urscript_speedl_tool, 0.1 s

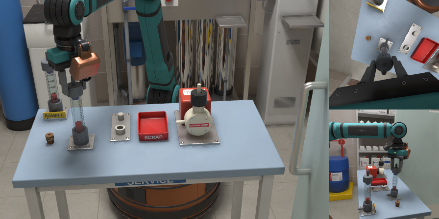R -260 560 1090, -1 100 0, 78 1 62, 45. Camera 1610, -1 50 86, 100 2 0

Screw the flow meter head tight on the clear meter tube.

speedl(in_tool([-0.004, 0.002, 0.003, 0.01, 0.01, 2.05]), a=5)
rq_move(172)
